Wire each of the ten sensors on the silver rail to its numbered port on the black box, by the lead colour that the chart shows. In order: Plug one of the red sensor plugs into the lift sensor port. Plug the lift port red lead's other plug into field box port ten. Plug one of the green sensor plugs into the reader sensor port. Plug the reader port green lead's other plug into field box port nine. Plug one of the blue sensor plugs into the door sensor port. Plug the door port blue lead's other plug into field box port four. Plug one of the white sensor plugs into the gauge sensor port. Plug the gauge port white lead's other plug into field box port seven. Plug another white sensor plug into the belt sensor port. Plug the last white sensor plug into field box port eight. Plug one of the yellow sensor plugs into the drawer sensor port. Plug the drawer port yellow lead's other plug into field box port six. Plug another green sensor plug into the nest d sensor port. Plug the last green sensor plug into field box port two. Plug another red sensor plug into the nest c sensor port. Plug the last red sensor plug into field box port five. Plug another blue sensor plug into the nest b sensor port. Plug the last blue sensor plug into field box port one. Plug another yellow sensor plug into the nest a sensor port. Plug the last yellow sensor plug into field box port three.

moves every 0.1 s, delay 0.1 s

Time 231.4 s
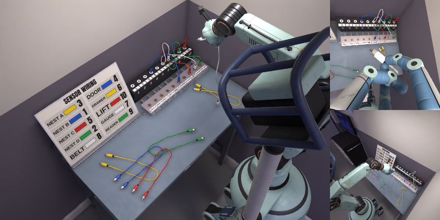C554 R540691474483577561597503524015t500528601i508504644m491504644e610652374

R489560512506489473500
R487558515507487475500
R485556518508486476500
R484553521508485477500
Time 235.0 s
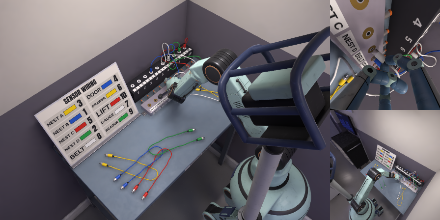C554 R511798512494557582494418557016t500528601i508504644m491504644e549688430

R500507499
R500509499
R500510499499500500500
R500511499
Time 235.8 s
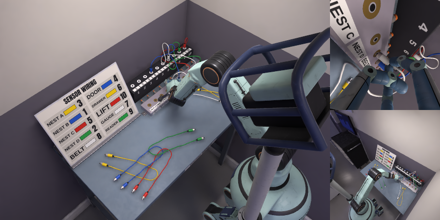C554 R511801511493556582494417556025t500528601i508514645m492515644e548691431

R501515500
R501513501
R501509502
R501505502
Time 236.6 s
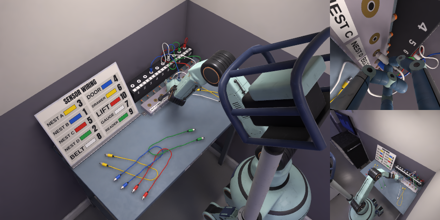C554 R511800511493557582494418557021t500528602i508510645m492511644e548690431

Ri490497495m513498493
Ri488499494m514499492
Rt500500498m515499492
Ri487498493m515498491
Rm516498491
R500498500
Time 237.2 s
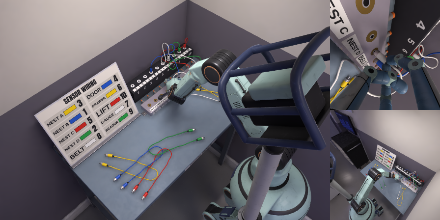C554 R511799512494558581494418557017t500528601i508507644m492507643e549689431

R500495500
R500493500
R500493500
R500495500
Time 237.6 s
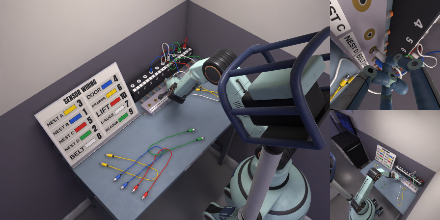C554 R511798512494558581494418557015t500528600i508505644m495507642e550688430

hold
hold
hold
hold
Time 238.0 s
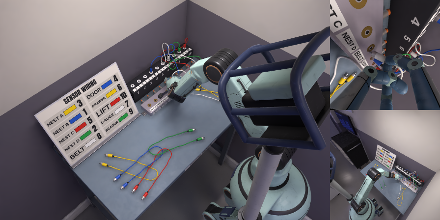C554 R511797512494558581494418557015t500528600i508505644m495508642e550687430

R500501499503505503500
R500501499506509505500
R499501499507512507500
R499500499508513508500
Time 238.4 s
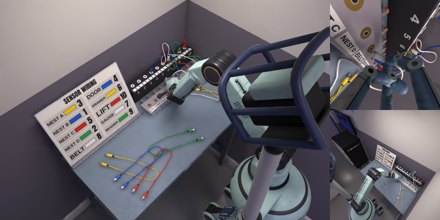C554 R511797512497554584501416554015t500528600i508505644m495508642e548689430

R499501498509514508500
R498502498509514507500
R498502499507511506500
R499501499505508504500
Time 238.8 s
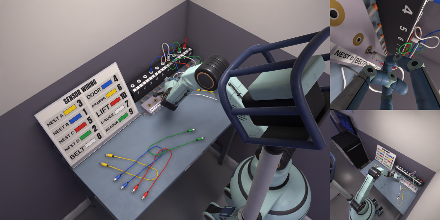C554 R511797511509544589522411541015t500528600i508505644m495508642e542695429

R500500499503504502500
hold
hold
hold
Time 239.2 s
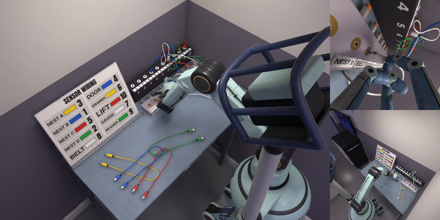C554 R510797511514540591528411535015t500528600i508505644m495508642e540698429

hold
hold
R500486500
R501473500498499500500
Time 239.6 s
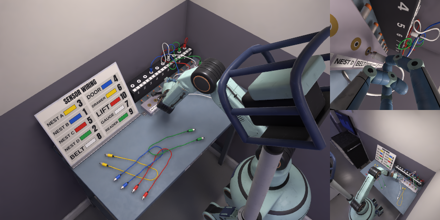C554 R511797511514540591528411535015t500528600i508505644m495508642e540698429

R505471497490494497500
R508475494482489493500
R512483490478486491500
R514491487476485491500
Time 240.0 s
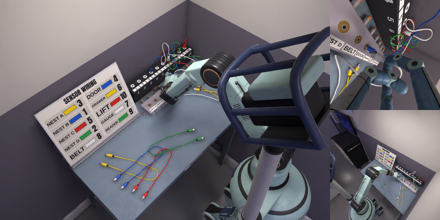C554 R512787510510548587522414545015t500528600i508505644m495508642e549684425

R516497486475485491500
R517500485475485491500
R516503485477486491500
R515505486477486492500
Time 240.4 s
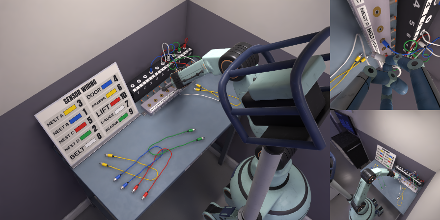C554 R518784504501575567497434575015t500528600i508505644m495508642e562673422

R516508485477486492500
R516510484476485491500
R516513484475485491500
R515515483474485491500
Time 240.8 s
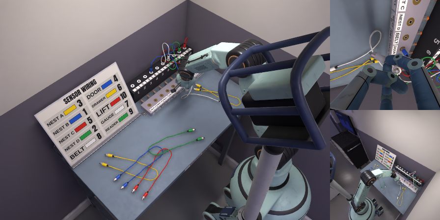C554 R525787497501592540472462588015t500528600i508505644m495508642e567671424

R515517484474485491500
R515519485475485491500
R514523486475485491500
R512525488476485491500
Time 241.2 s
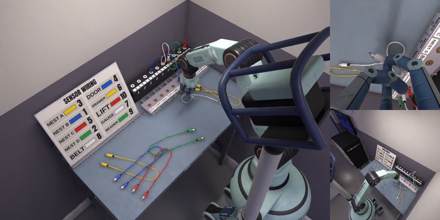C554 R533795488511599501446505584015t500528600i508505644m495508642e565678432

R508526492480487492500
R504525496485491494500
R502522498492495497500
R501518499497498499500
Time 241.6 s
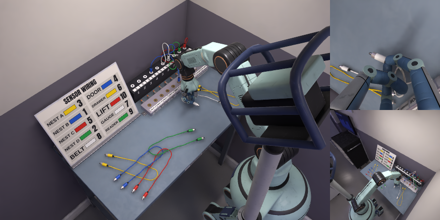C554 R537805484525594476434534567016t500528600i508505644m495508642e560692443

R500510499
hold
R500501500
hold
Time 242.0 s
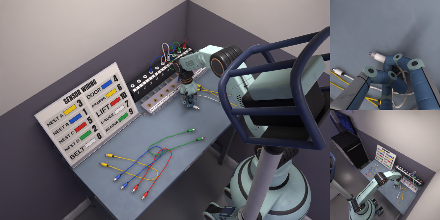C554 R538810484526593474433537565015t500528600i508505644m495508642e558696445

Rt500499500i499502498m501501499
Ri508505499m492505499
Rt500500501
Ri508504499m491503499
Ri510505501m488505502
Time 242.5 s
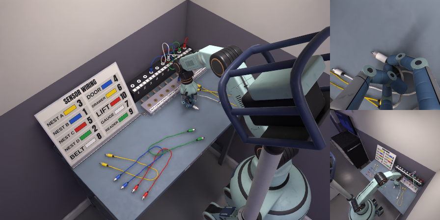C554 R538811484526593474433537565022t500528600i513508642m491512641e558696445

Rt500500502i506503503m491502504
Rt500500501m494500504
Ri500500503m498497503
Rm500497502
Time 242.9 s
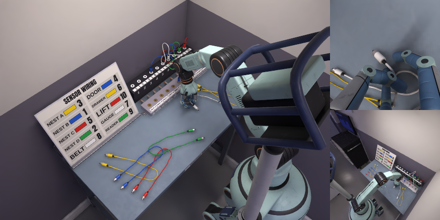C554 R538811484526593474433537565035t500528602i521512644m481515644e558696445

Ri499499501
hold
hold
R498490502
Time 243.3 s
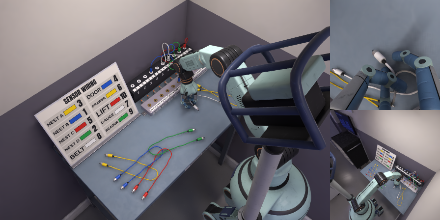C554 R538811484526593474433537565034t500528602i520512646m480512646e558696445

R495481505
R493478506
R494479506
R495483505
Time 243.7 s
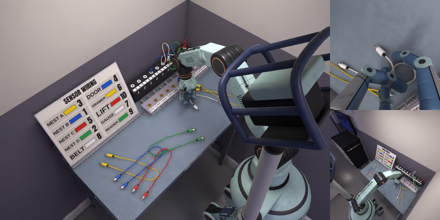C554 R536803485526593474433537565034t500528602i520512646m480512646e559694444

R496488504
R498494502
R499498501
hold
